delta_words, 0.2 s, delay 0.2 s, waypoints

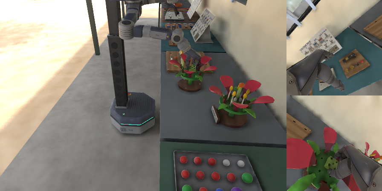R 311 539 1054, 2 100 1, 99 -2 -11, 22, tips 16 20 124, 15 70 125, 7 45 63, -10 43 56, -22 42 51. L 267 407 1946, -1 100 0, -100 -1 8, 96, tips 15 12 123, 21 -106 124, 4 -106 125, -13 -107 122, -28 -104 102. Base. Camera 1519, -1 58 81, 100 2 0

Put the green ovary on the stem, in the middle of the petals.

R right 1 down 4 near 2 tipaway 0 close 14t501512498i500489498m500500500r500499501l500500500 L right 0 tipaway 0 B500500500
